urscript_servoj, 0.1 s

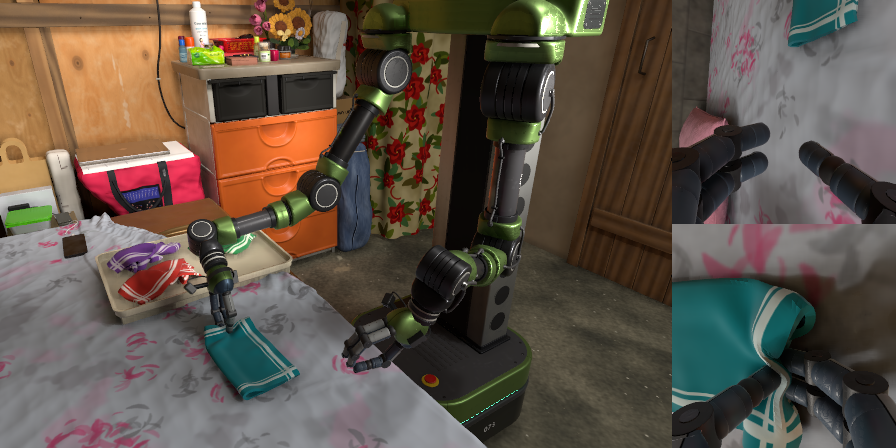R joints 3 28 57 62 -91 78, 634 -96 490, 6 38 -92, 10 -92 -37, 0, tips 0 -9 145, 12 5 147, -12 5 147. L joints 23 -9 123 17 -102 -28, 509 282 601, 82 -25 -52, -54 -1 -84, 21, tips 0 19 146, 12 -18 146, -12 -18 146. Torso joints 309. Base. Camera 900 842 1192, -48 -77 -41, -85 53 0
servoj([0.0445, 0.4874, 1.0010, 1.0782, -1.5884, 1.3567]) # right
rq_move(255) # right
set_thumb([0.000, -0.009, 0.145]) # right
set_index([0.012, 0.005, 0.147]) # right
set_middle([-0.012, 0.005, 0.147]) # right
servoj([0.3970, -0.1610, 2.1428, 0.3035, -1.7770, -0.4949]) # left
rq_move(213) # left
set_thumb([0.000, 0.019, 0.146]) # left
set_index([0.012, -0.018, 0.146]) # left
set_middle([-0.012, -0.018, 0.146]) # left
set_torso([0.309])
set_base([0.000, 0.000, 0.0000])

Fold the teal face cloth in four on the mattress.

servoj([0.0345, 0.4694, 1.0637, 1.0712, -1.5965, 1.3938]) # right
set_thumb([0.000, 0.019, 0.128]) # right
set_index([0.012, -0.018, 0.134]) # right
set_middle([-0.012, -0.017, 0.135]) # right
rq_move(212) # left
set_thumb([0.000, 0.020, 0.146]) # left
set_index([0.012, -0.019, 0.147]) # left
set_middle([-0.012, -0.019, 0.146]) # left
set_base([0.000, 0.000, -0.0002])
